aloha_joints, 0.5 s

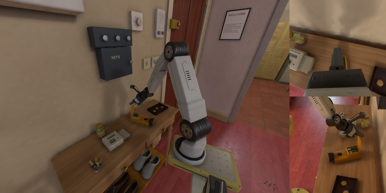R joints 38 26 120 -77 -31 -134, 551 -227 151, 76 4 -65, 5 -100 0, 0. Camera 148 397 586, 37 -81 -45, -91 -42 0
[0.667, 0.450, 2.099, -1.350, -0.538, -2.344, 0.00]

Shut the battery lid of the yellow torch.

[0.767, 0.483, 2.225, -1.189, -0.677, -2.624, 0.00]
